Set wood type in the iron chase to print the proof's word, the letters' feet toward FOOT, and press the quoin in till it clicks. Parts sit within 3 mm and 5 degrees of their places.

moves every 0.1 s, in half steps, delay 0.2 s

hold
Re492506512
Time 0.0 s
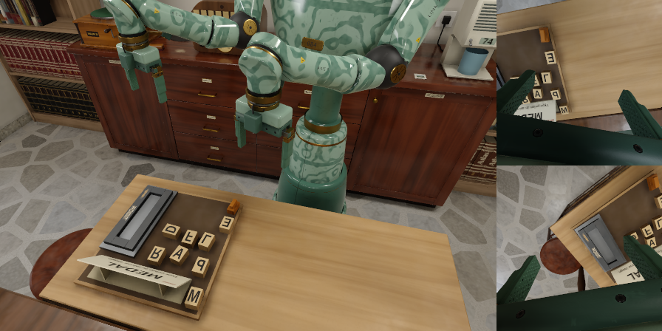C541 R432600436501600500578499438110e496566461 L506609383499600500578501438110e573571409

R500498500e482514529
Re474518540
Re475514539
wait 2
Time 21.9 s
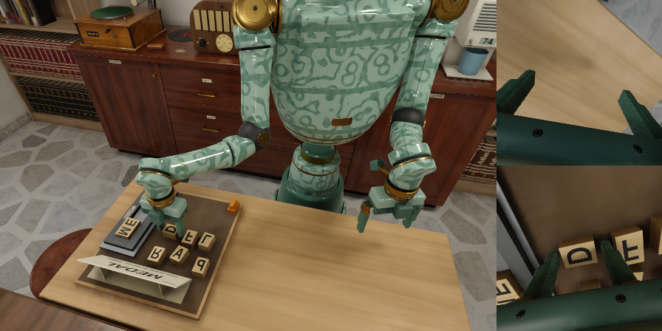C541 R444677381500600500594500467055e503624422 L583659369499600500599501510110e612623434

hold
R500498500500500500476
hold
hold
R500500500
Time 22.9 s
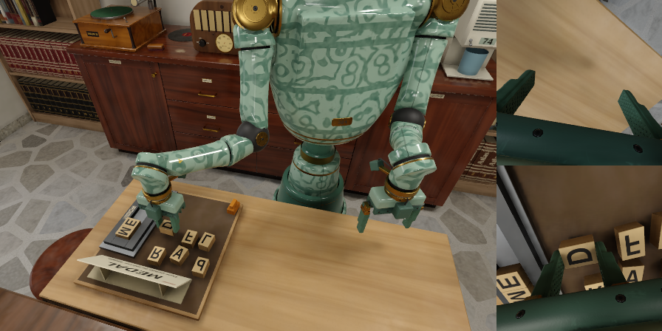C541 R440670382499600500594501467041e499625423 L583659369499600500599501510110e612623434

R408490543500498500500e428492509
R419514538e442490506
R442524527
R468520517
R486510507
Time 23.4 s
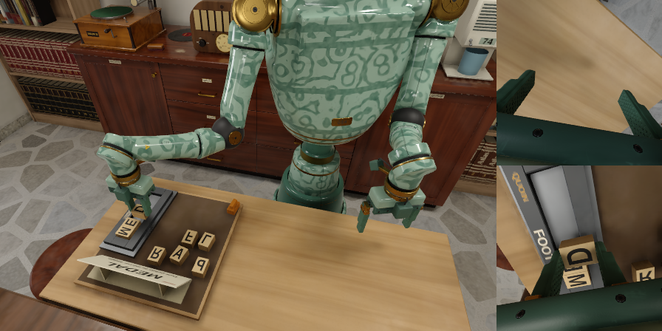C541 R420668392500600500595500468041e483623425 L583659369499600500599501510110e612623434

hold
hold
hold
R503502499500498500500
R503508499
R503510499
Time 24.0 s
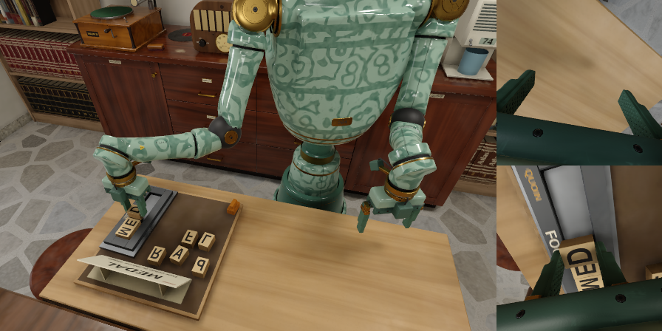C541 R418670393499600500595500468041e482623425 L583659369499600500599501510110e611623434

R501510498
R499510497
R499508497500498500500
R499508497
R498506496
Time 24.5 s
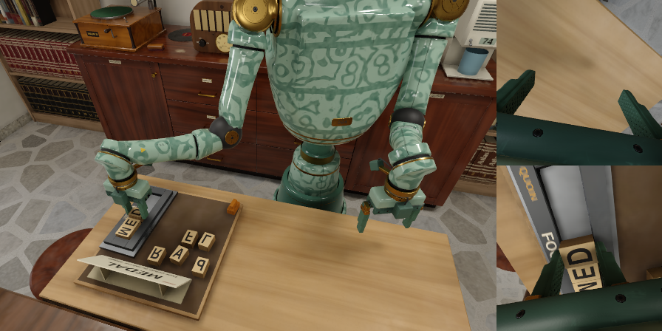C541 R418673393500600500595500469041e483622424 L583659369499600500599501510110e611623434

R499504497
R501502498
hold
R500500500
hold
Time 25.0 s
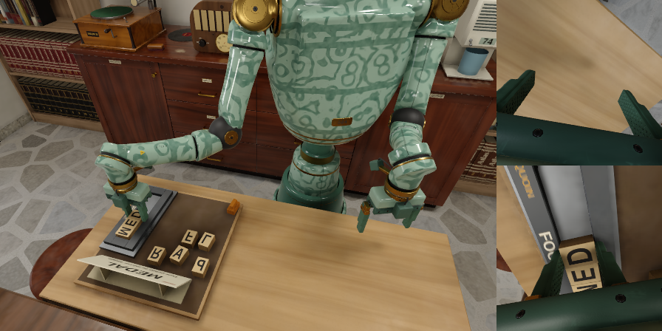C541 R418674392500600500595500470041e482622423 L583659370499600500599501510110e611623434

hold
R500500500500500500514
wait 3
R500496500
R500484500
R503474499500498500500
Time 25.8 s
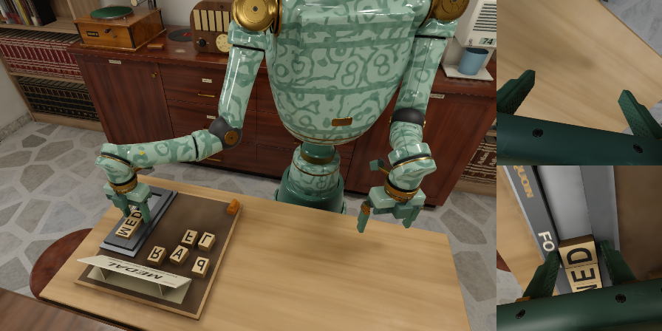C541 R418674392500600500595500470055e482622423 L583659369499600500599501510110e612623434

R512468493500490500500
R525468480498474499488
R545476463501452498500e506506513
R562486447501434498475e510508514
R576494437500420500500e516508508
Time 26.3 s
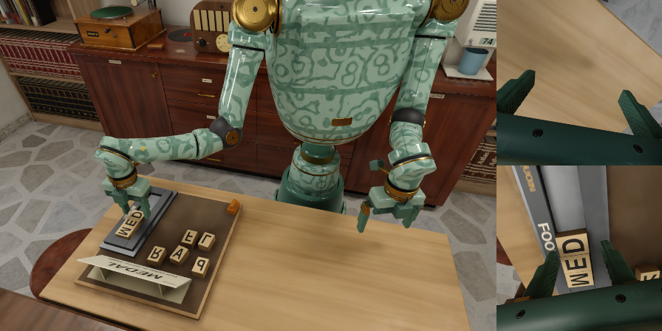C541 R421667389500600499599500484043e483623425 L583659369499600500599501510110e611623434

R583500430500410500488e519506503
R588504426500406500500e517502496
R586504429500408500496e514498490
R577506435498418499500e511496486
R563506446498432499500e508496484
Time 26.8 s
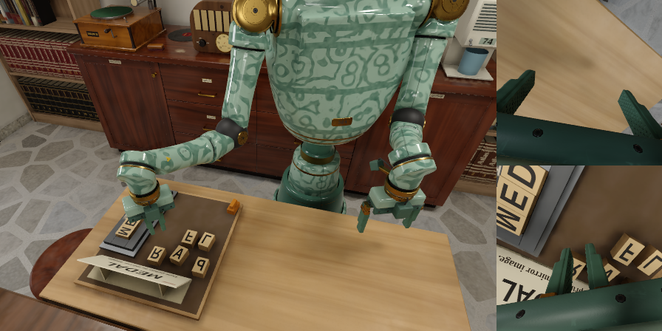C541 R443667370500600500581500559014e488624425 L583659369499600500599501510110e612623434

R543504463500454500500
R526502478500472500500
R511502490498488499500
hold
hold
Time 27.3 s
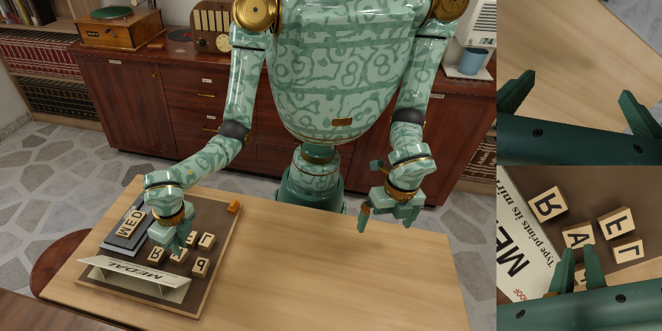C541 R456668360500600500544500590014e489623422 L583659369499600500599501510110e612623434

R497510505
R491522511
R488526511
R489524510
R494518506
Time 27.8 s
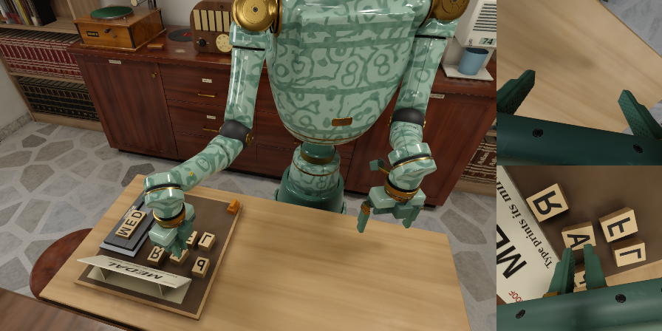C541 R455671361500600500545500590014e490624423 L583659369499600500599501510110e612623434

R498512503
R497506501
R494506498
R489506495
R485506493
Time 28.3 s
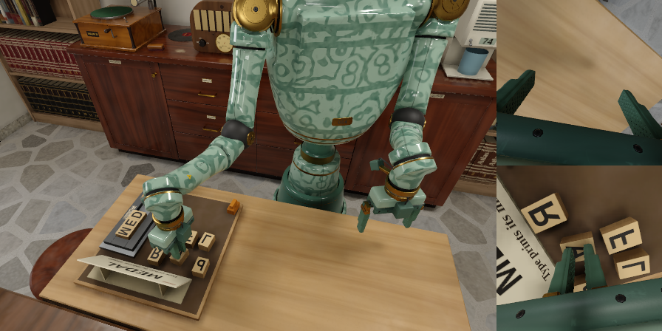C541 R453674362500600500545500590014e490624423 L583659370499600500599501510110e612623434

R490506494
R489504495
R495498497
R497490501499500502540
R502480501
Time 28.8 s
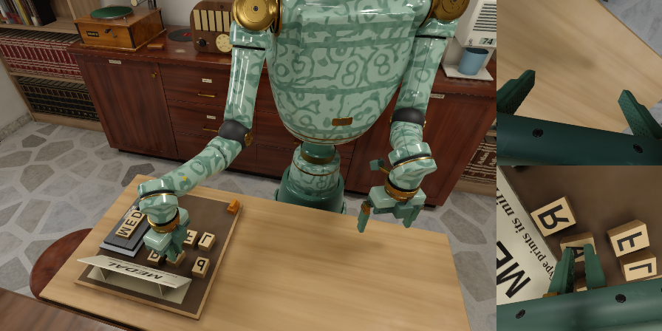C541 R451674360501600500545500589014e489623421 L583660370499600500599501510110e612623434

R503476502
R503480502
R503488502
hold
R499498502
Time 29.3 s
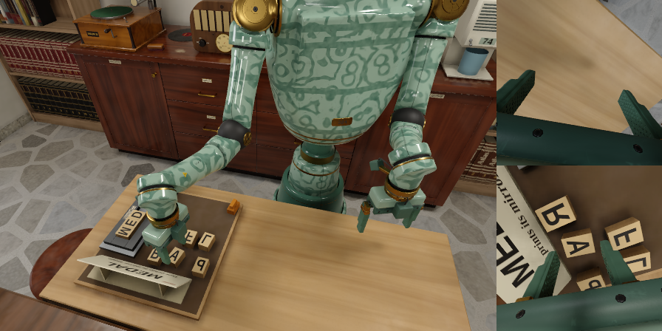C541 R451670360500600499545501589054e488623422 L583659369499600500599501510110e611623434

hold
hold
R498512499
R496524500500502500500
R497528501e502498497
R500528500500500500500e501500498
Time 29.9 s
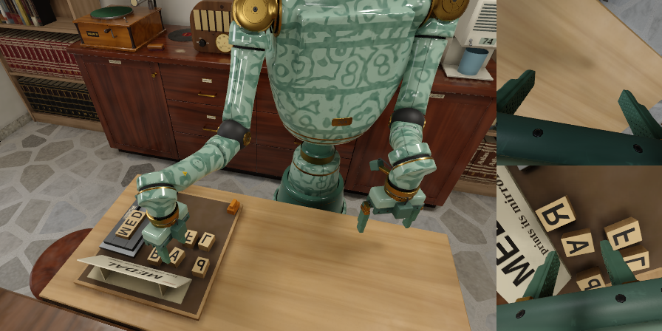C541 R451671360500600500545500589054e489623421 L583659369499600500599501510110e612623434

R500520500
R503510499500500500477
hold
R499500502
hold
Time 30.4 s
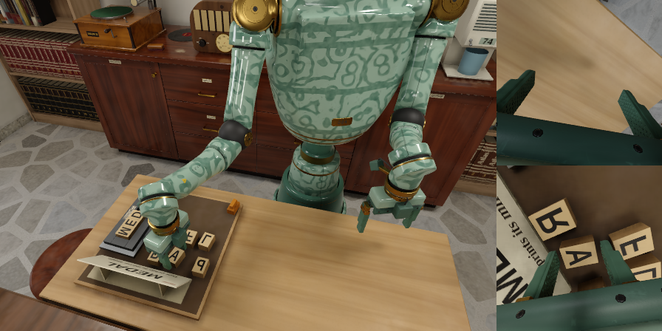C541 R451677360500600500545500589041e490623421 L583659369499600500599501510110e612623434

R499496502
R498482503500502500500
R495464508500508500500
R483452523500522500500
R470448540500540500500
R453462562501562498500e480508532
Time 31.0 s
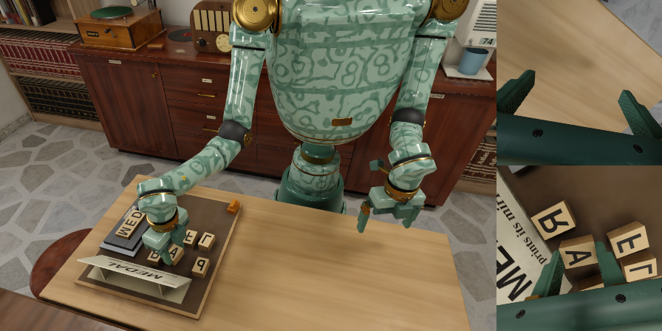C541 R450671362500600500550500587041e488623423 L583660369499600500599501510110e612623434

R439476580501580498500e482510536
R433488590501590498500e491508532
R431496593500594500500e497506524
R431502593500592500500e498504515
R437504588503588499500e496502507
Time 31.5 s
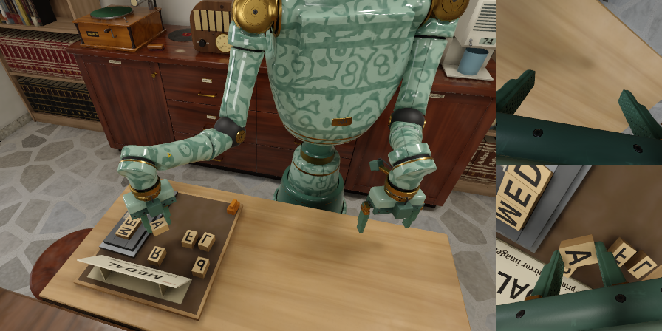C541 R435664381500600499593500537041e485625431 L583659369499600500599501510110e612623434

R448508571503572499500e496498500
R461514553502554501500e498498496
R477520533502532501500
R490520515500514500500
R497516505
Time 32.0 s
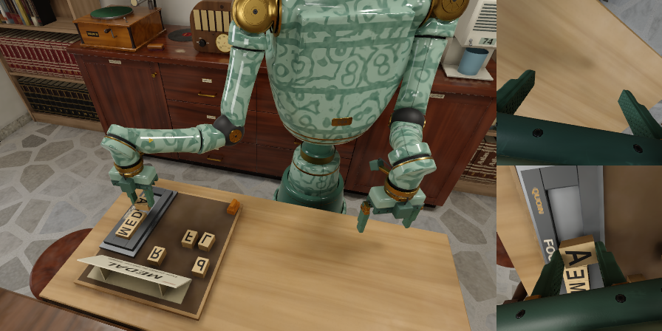C541 R421666399500600500596500473041e484625431 L583659369499600500599501510110e612623434

R499510502
R500504500
hold
hold
R500502500
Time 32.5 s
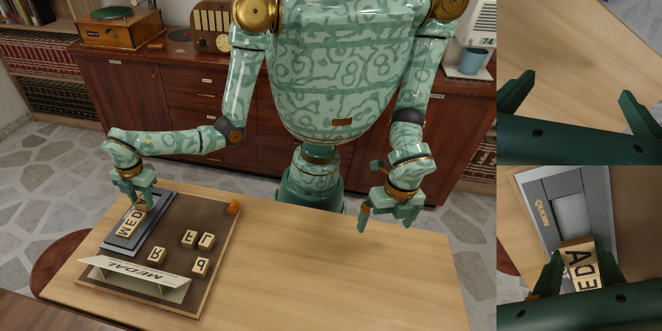C541 R421670400500600500595500469041e485625430 L583659369499600500599501510110e612623434

R498506499
R498510499500502500500
R498510499
R501510498
R499508497
R499508497
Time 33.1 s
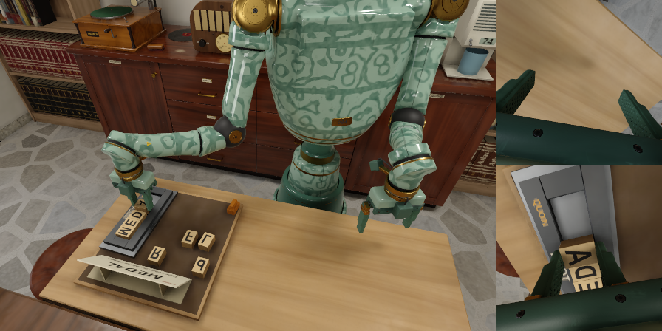C541 R420672400500600500595500469041e485625429 L583659369499600500599501510110e612623434

R498506496
R499506497
hold
R500502500
hold
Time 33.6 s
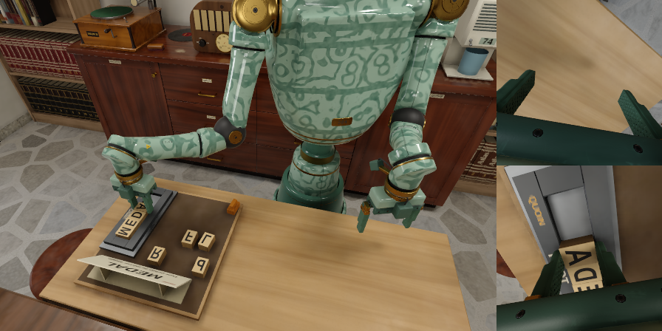C541 R420674399501600500595500469041e485625428 L583659369499600500599501510110e612623434

hold
R500500500500500500514
hold
hold
hold
R500494500
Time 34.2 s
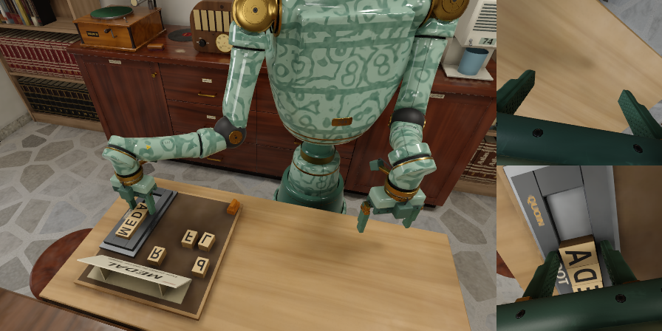C541 R420674399500600500595500469055e485625428 L583659369499600500599501510110e612623434

R500486500
R506478499499496502500
R517472492500486500500
R536474480500468500500e509508520
R562482466500446500500e520512527
R587490453500426500500e531514529
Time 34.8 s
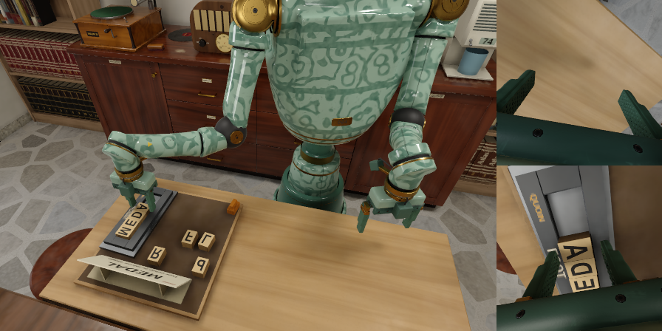C541 R422669398500600500597500476055e487626430 L583659369499600500599501510110e612623434

R603496443500410500500e533514526
R614502437501402498500e530510524
R616506437501402498500e524506518
R610508440501404498500e520504510
R599508445500414500500e515502502
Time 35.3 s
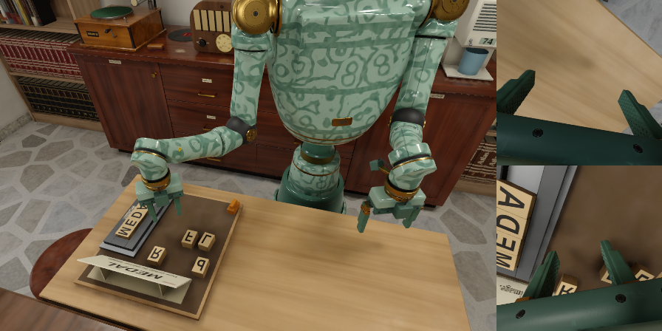C541 R448668384500600500586500550055e495628437 L583659369499600500599501510110e612623434

R580506456500432500500
R554504471498454499500
R530502483498474499500
R512502493501488498500
hold
